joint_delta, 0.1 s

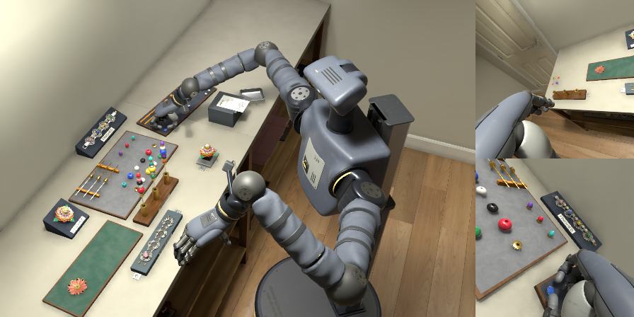R joints 74 90 -92 94 69 -36 30, 496 -567 20, 3 -1 -100, 97 -24 4, 9, tips 17 30 106, 18 64 108, 6 43 74, -10 40 66, -22 39 59. L joints 110 57 -68 98 82 -98 39, 532 300 374, 0 0 -100, -100 0 0, 96, tips 15 12 123, 21 -106 124, 4 -106 125, -13 -107 122, -28 -104 102. Torso joints 661. Base. Camera 676 1073 1420, -20 -69 -69, -96 27 1

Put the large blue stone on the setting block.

R492495495496492512509500t500500500i500500500m500500500r500500499l500500500 B500500500
